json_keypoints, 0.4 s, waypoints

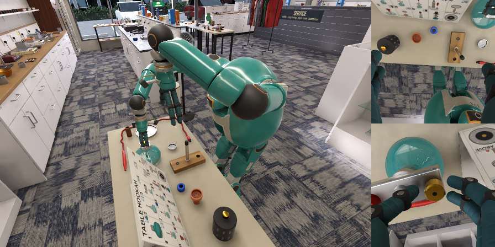R 546 -59 196, 1 0 -100, 22 98 1, 36, tips 0 -27 146, 12 26 146, -12 26 146. L 463 170 493, 0 0 -100, 0 -100 0, 126, tips 0 75 145, 12 -74 147, -12 -74 147. Base. Camera 614 698 818, -30 -76 -58, -92 40 -4
{"right": {"points": [545.0, -59.3, 316.3, 540.0, -86.2, 196.1, 552.4, -31.5, 196.5], "thumb": [0.0, -27.3, 145.5], "index": [11.5, 25.9, 146.5], "middle": [-11.5, 25.8, 146.3]}, "left": {"points": [463.5, 170.6, 613.3, 463.0, 97.3, 493.4, 462.9, 243.4, 493.1], "thumb": [0.0, 75.1, 145.4], "index": [11.5, -74.0, 146.6], "middle": [-11.5, -74.0, 146.6]}, "base": [0.0, 0.0, 0.000]}

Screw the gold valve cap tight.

{"right": {"points": [546.6, -58.5, 316.2, 565.4, -79.7, 196.4, 530.0, -38.0, 196.0], "thumb": [0.0, -25.3, 145.5], "index": [11.5, 23.8, 146.5], "middle": [-11.5, 23.9, 146.3]}, "left": {"points": [463.6, 170.7, 613.1, 463.1, 97.4, 493.2, 462.9, 243.5, 492.9]}, "base": [0.1, 0.1, 0.000]}
